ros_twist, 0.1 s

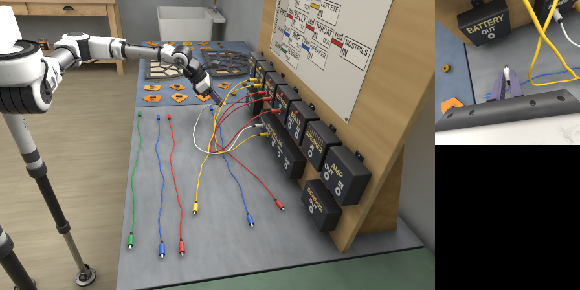R 791 259 70, 64 -8 -77, -13 -99 0, 12. Base. Camera 574 -711 574, 18 79 -58, 98 -19 5

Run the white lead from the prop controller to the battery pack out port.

twist: {linear: {x: 0.152, y: 0.028, z: -0.033}, angular: {x: 0.01, y: -0.01, z: 0.32}}
gripper: {position: 0.000}
cmd_vel: {linear: {x: 0.000, y: 0.000}, angular: {z: 0.00}}
